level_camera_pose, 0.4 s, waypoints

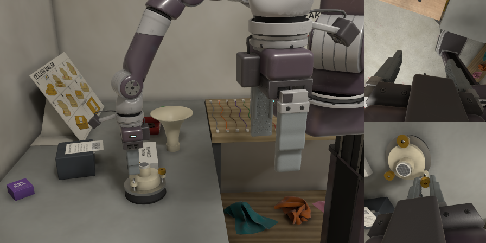R -141 473 910, -1 100 0, 23 0 -97, 21. L 109 204 451, 1 100 0, -10 0 100, 94. Base. Camera 1399, -1 36 93, 100 3 0
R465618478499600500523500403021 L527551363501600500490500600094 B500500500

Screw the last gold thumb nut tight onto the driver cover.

R464624478499600500523500403015 L527551363500600500490500600094
